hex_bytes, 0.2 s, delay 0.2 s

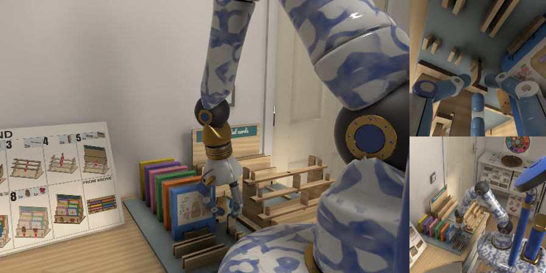R 57 306 648, 17 97 19, -49 -8 87, 22, tips 0 -19 147, 16 9 146, -16 10 146. Base. Camera 382, 0 19 98, 100 1 0

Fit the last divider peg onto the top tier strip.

803806819800800800D7B800800800800800800800800800800800800
